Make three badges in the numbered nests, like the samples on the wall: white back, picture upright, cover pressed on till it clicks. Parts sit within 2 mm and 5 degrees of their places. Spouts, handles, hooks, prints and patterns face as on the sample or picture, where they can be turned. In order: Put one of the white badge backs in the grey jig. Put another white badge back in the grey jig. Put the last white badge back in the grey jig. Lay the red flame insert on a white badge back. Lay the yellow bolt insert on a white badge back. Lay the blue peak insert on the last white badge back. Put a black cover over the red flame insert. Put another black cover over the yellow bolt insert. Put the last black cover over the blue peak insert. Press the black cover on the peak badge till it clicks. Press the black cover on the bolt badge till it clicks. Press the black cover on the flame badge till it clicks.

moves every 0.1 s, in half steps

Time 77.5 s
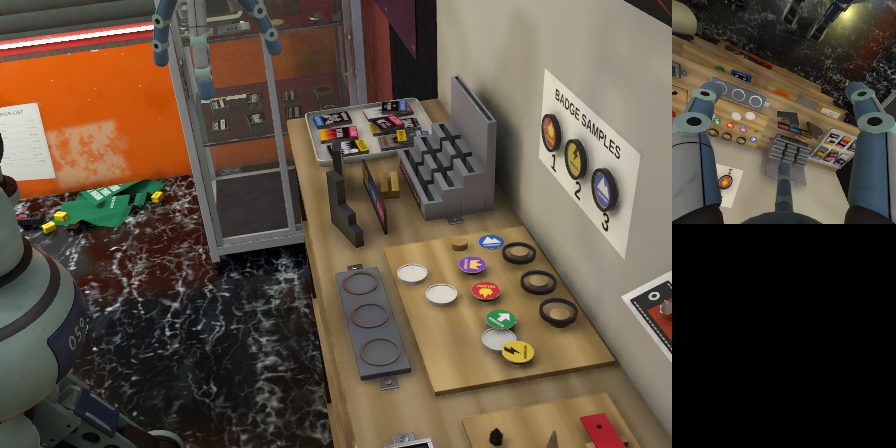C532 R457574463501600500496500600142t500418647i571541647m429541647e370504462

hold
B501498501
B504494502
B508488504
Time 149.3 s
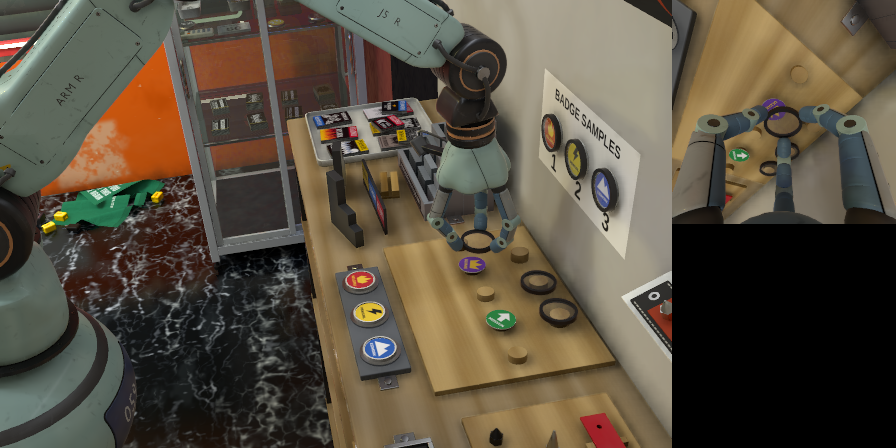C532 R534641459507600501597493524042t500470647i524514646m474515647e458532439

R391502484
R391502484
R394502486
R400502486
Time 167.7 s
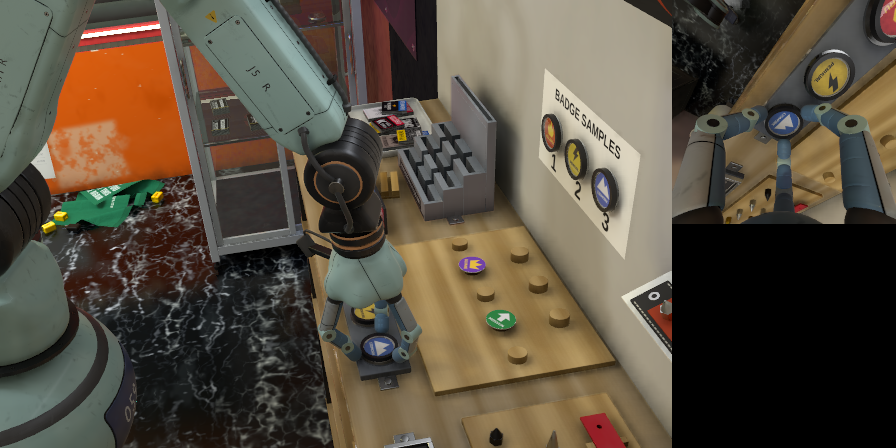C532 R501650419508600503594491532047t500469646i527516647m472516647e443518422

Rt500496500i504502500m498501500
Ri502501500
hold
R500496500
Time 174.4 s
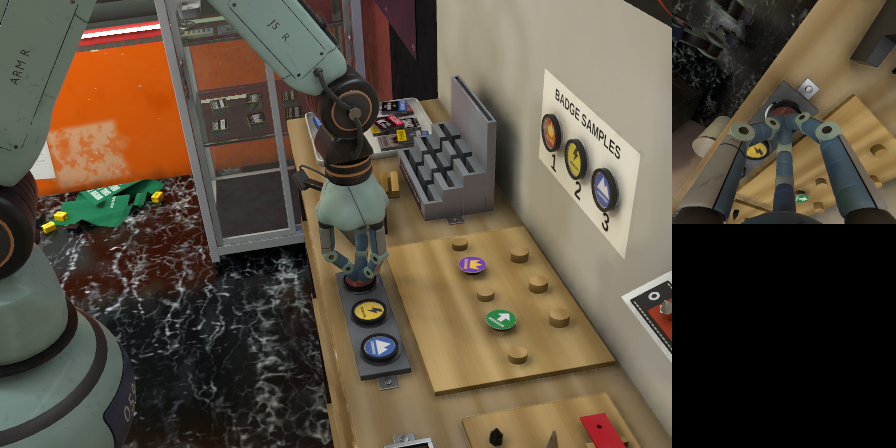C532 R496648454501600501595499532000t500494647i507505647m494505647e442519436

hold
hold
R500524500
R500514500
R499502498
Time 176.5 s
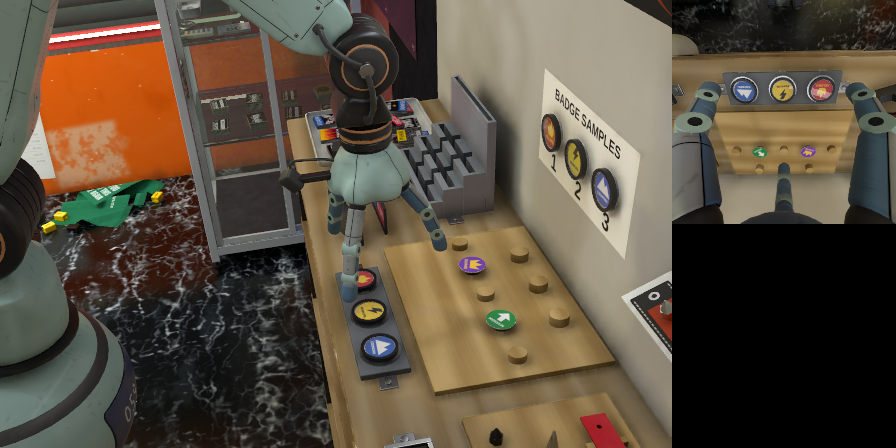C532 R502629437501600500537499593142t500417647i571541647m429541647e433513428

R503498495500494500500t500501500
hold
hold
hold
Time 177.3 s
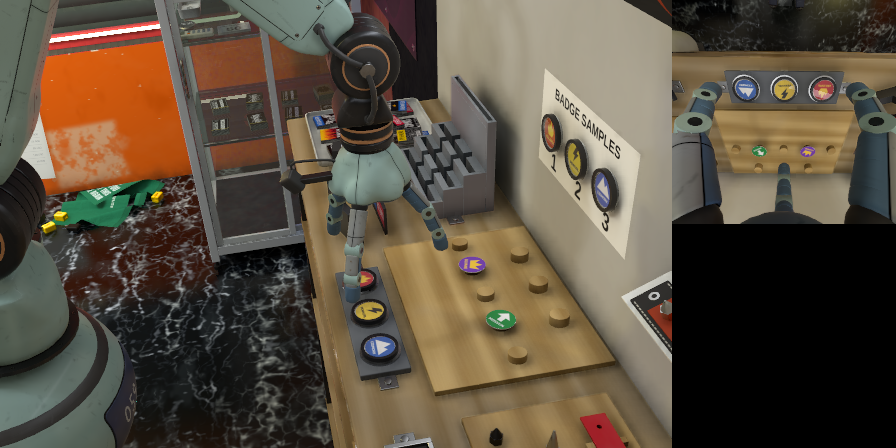C532 R502629437500600500536499593142t500418647i571541646m429541647e433513428

done
